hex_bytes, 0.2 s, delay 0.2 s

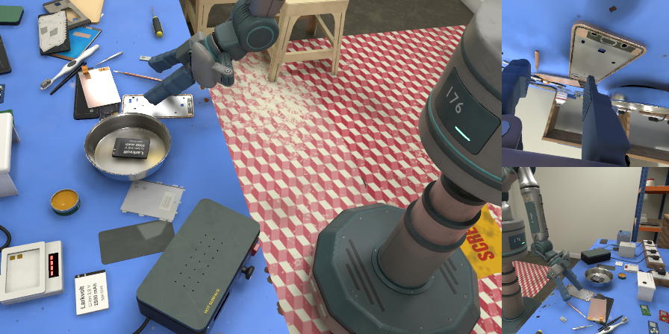R -135 613 667, -75 64 -14, 16 -3 -99, 80. Camera 643, 8 77 63, 100 -10 0

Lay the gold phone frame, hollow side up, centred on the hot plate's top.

8288027FA8008008001B3
